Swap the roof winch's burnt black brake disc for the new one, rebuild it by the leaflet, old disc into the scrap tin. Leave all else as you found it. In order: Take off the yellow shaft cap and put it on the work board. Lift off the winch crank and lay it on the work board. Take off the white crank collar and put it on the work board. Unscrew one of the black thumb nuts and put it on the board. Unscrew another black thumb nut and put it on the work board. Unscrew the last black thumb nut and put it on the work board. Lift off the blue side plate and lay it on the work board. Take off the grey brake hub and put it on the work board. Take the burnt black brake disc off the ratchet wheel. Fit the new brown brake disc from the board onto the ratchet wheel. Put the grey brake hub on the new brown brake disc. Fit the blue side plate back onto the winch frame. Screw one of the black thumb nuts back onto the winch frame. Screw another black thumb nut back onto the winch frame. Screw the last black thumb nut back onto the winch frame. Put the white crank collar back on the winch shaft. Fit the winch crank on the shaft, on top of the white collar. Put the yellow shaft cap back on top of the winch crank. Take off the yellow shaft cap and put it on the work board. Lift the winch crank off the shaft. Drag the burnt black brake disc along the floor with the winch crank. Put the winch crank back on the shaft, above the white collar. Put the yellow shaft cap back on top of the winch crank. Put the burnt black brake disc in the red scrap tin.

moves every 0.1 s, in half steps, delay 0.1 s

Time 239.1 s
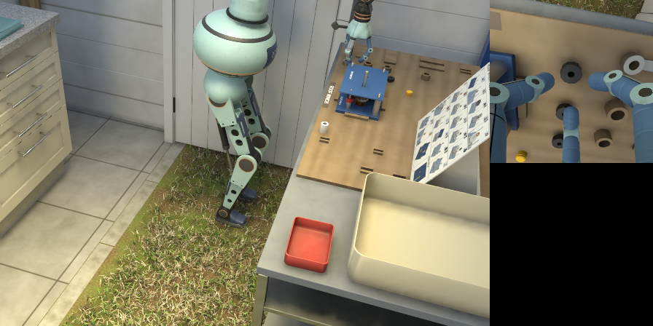C537 R618710707500600500561500580040t500472646i524514647m476514646e573575727

R500534500
R500546500
R500546500
R500536500
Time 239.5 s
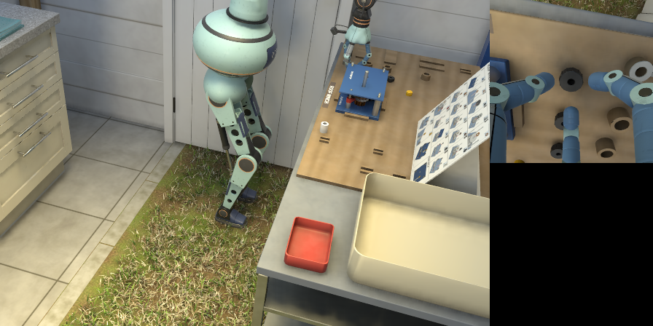C537 R618716707500600500561500580040t500472646i524514647m476514646e577579725

R500524500
R500512500
hold
R500500500
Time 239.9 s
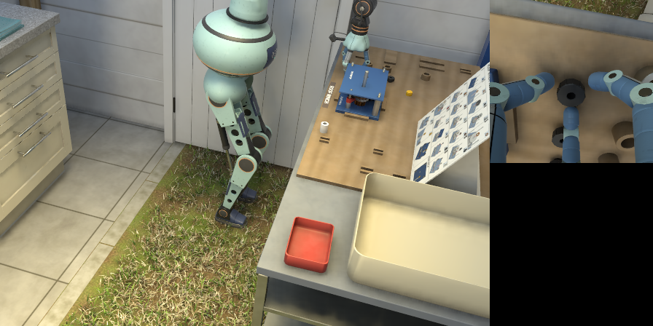C537 R618722707500600500561500580040t500472646i524514647m476514646e580583723

hold
Rt500504500i496497500m504498500
hold
Rt500504500i495497500m504498500
Rt500504500i495497500m504498500
Rt500504500i495498500m504498500
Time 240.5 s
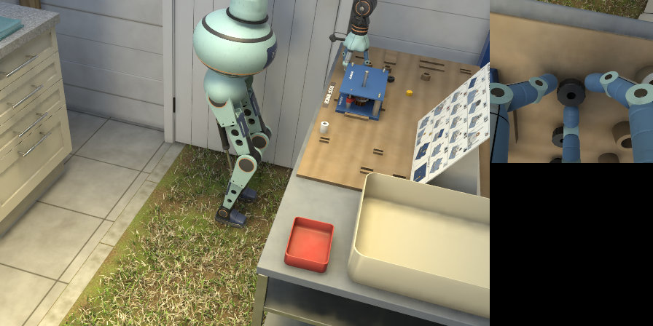C537 R618722707500600500561500580033t500475646i521512647m479512647e580582723

Rt500504500i495497500m504498500
Rt500504500i495497500m504497500
Rt500502499i496498498m504498498
Rt500508496i489494493m511494494
Rt500513494i482490489m518490490
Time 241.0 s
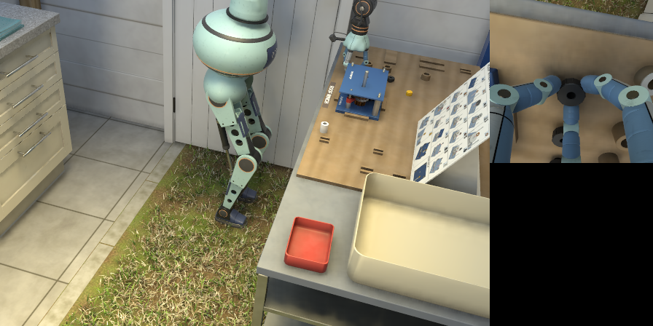C537 R618722707500600500561500580025t500479647i517510648m482510647e580582723

Rt500515493i481489488m519490489
Ri481489489
Rm518491490
hold
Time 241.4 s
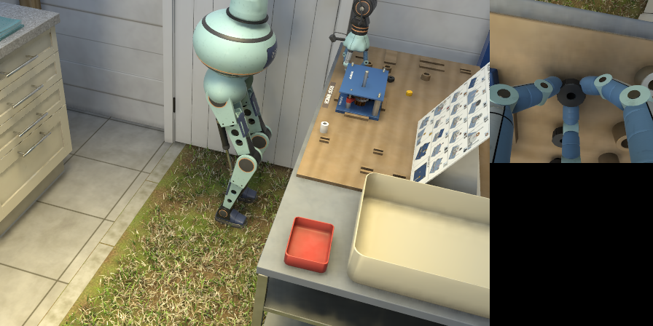C537 R618722707500600500561500580022t500481646i516509646m483509646e580582723

Rt500513494
R500496500
R500480500
R500458500500496500500
R498436499500476500500
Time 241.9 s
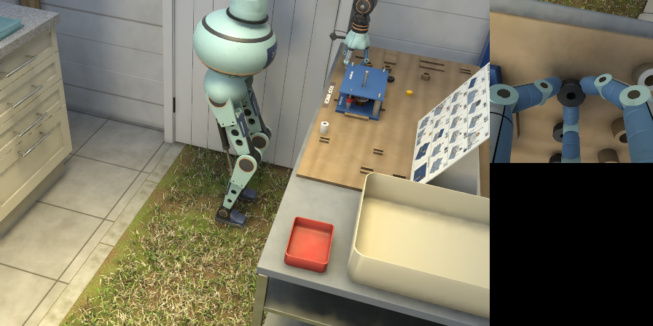C537 R618720707500600500561500580022t500481646i516509646m483509646e579581724

R499422494502450501500
R496418482502426501500
R493420467502414501500
R489430449500408500500
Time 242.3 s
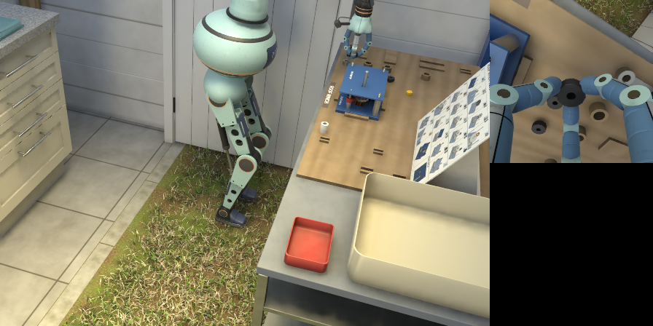C537 R617704705500600500530500595022t500481646i516509646m483509646e569573727

R485440435500408500500
R482454428502412501500
R484464429500418500500
R487476445500438500500
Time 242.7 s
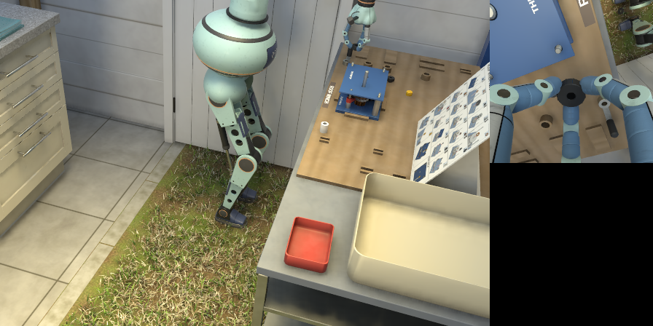C537 R614691692500600500463500593022t500481646i516509646m483509646e561569726

R491484463500458500500
R496494482499480502500
R499498494
hold
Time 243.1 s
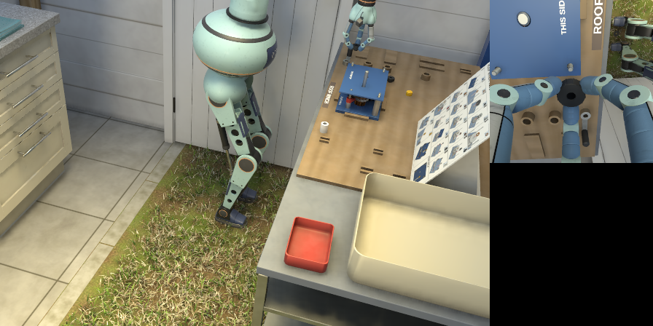C537 R612687683499600500435500576022t500481646i516509646m483509646e559568723

R500500500500500500500
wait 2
R500522500m518492491
R502544501
R503550500
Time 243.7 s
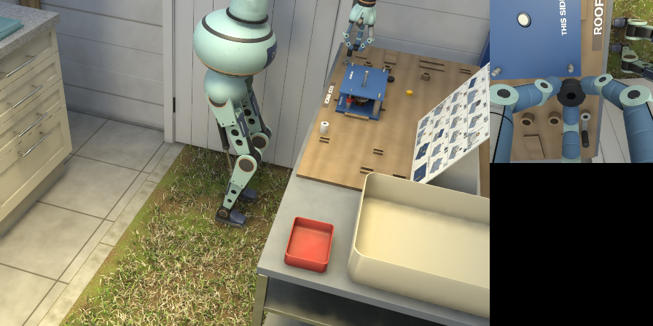C537 R612689683499600500435500576022t500481646i516509646m484509646e560569723

R501544498500500497500
R500532500
R499522502
R500516500
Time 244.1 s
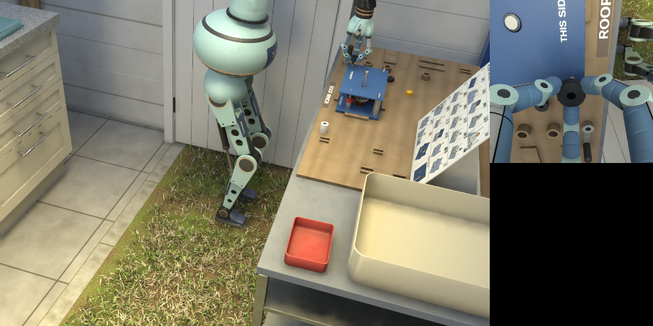C537 R612698683500600500435500576022t500481646i516509646m484509646e564573719

R500514500
R500510500
hold
hold
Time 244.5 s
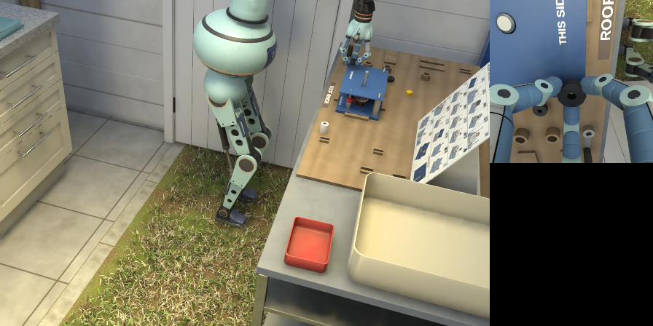C537 R612701684500600500435500576022t500481646i516509646m484510646e566574718

R501502498500512500500
R501500498500526500500
R500500500499542502500
R500502500499560502500
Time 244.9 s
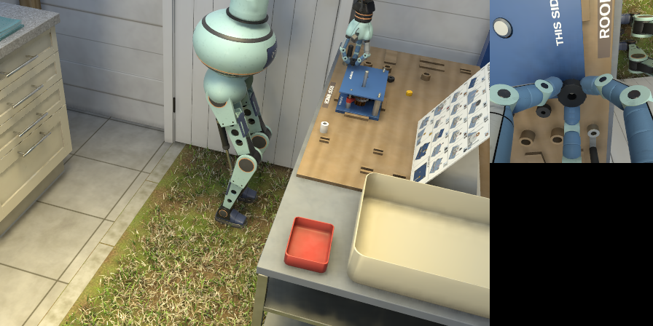C537 R612701683500600500442500581022t500481646i516509646m484510646e566574718

R501502498500580500500
R501500498500596500500
R500500500500602500500
R500502500500606500500
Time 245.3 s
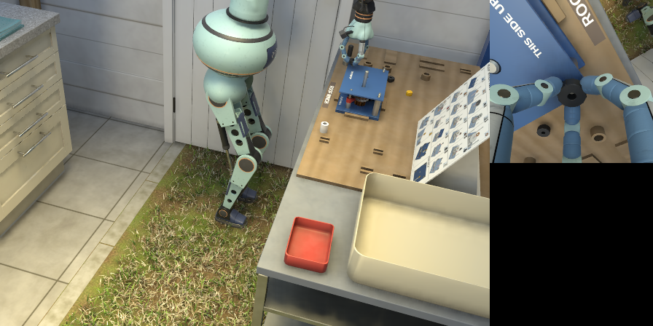C537 R612701683500600500495500600022t500481646i517509646m484510646e566574718

R500502500500606500500
R500502500500604500500
R500502500499606502500
R500502500499606502500
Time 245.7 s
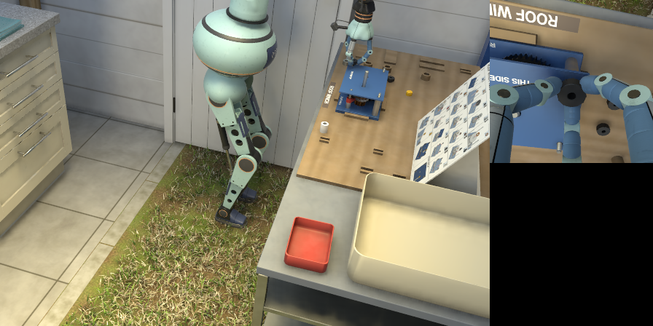C537 R612701683500600500560500580022t500481646i517509646m484510646e566574718

R500502500500608500500i480491490m516490491
R500502500500608500500
R500502500500606500500
R501502498500604500500
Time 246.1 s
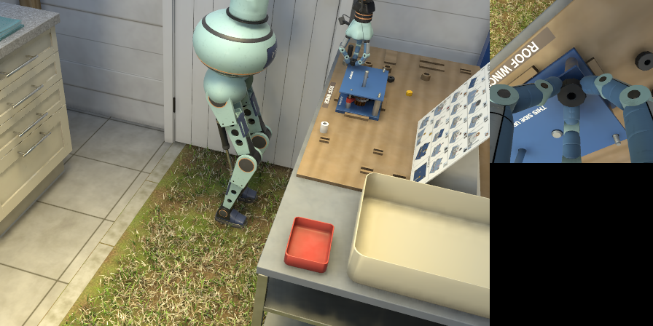C537 R612701683500600500600500503022t500481646i516509646m484510646e566574718

R501502498500606500500
R501502498499604502500
R501502498499604502500
R501502498498606499500
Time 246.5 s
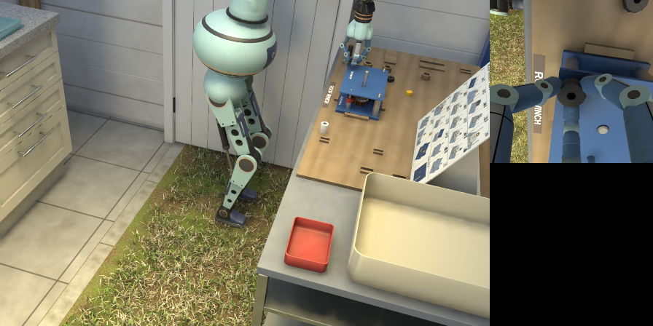C537 R612701683500600500573500431022t500481646i516509646m484509646e566574718

R501502498498606499500
R500502500500606500500
R501502498500604500500
R501502498499606502500
